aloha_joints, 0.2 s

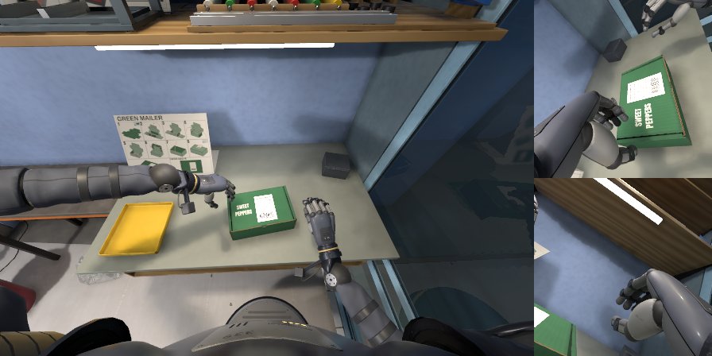R joints -23 22 -24 112 47 29 -38, 446 -137 167, 91 19 -37, 36 8 93, 18, tips 15 30 124, 21 63 125, 4 63 125, -12 63 121, -27 66 109. L joints 90 58 -116 117 71 -27 10, 465 154 173, 3 -5 -100, -56 83 -5, 40, tips 15 -19 125, 21 -74 125, 4 -74 125, -13 -75 122, -27 -76 109. Torso joints 797. Base. Head 0 50. Camera 127 0 704, 64 0 -77, 0 -100 0
[1.562, 1.018, -2.017, 2.036, 1.236, -0.475, 0.167, 0.41, 0.015, -0.019, 0.125, 0.021, -0.074, 0.125, 0.004, -0.074, 0.125, -0.013, -0.075, 0.122, -0.027, -0.076, 0.109, -0.395, 0.393, -0.414, 1.953, 0.813, 0.507, -0.663, 0.19, 0.015, 0.030, 0.124, 0.021, 0.063, 0.125, 0.004, 0.063, 0.125, -0.012, 0.063, 0.121, -0.027, 0.066, 0.109, 0.797, 0.000, 0.000, 0.000, -0.001, 0.874]

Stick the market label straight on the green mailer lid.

done
